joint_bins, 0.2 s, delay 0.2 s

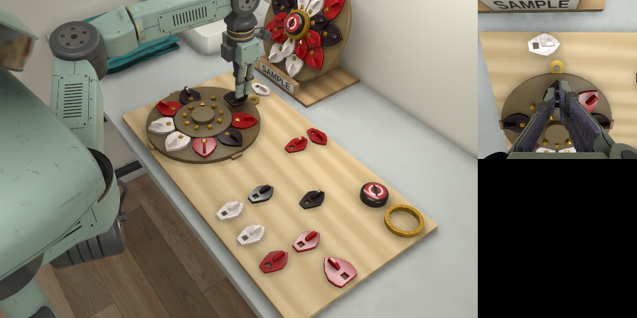R joints -62 104 90 81 75 93 -9, 770 207 76, -1 -1 -100, -17 -98 1, 6. Torso joints 590. Base. Camera 95 -487 787, 49 51 -71, 71 -70 -2

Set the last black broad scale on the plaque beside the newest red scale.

128 128 128 128 128 128 128 8 128 128 128 128
